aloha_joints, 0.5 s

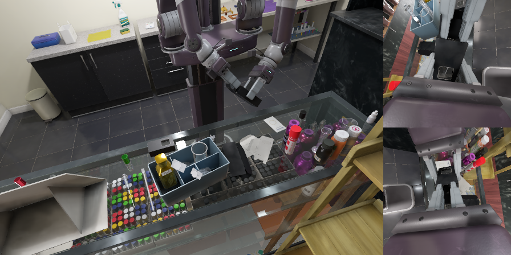R joints -9 5 36 123 116 34 -22, 395 -23 200, 38 57 -73, 88 2 47, 20. L joints -2 34 20 124 115 51 -34, 420 20 153, 34 -72 -61, -88 -1 -48, 55. Torso joints 938. Base. Camera 1047 -313 682, -70 10 -70, 25 96 -11
[-0.030, 0.590, 0.353, 2.156, 2.010, 0.899, -0.596, 0.59, -0.155, 0.094, 0.632, 2.142, 2.024, 0.597, -0.392, 0.21, 0.938, 0.000, 0.000, 0.000]

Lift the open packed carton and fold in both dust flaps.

[-0.030, 0.590, 0.352, 2.154, 2.009, 0.898, -0.594, 0.55, -0.070, 0.166, 0.651, 2.100, 1.938, 0.718, -0.413, 0.21, 0.938, 0.000, 0.000, 0.000]
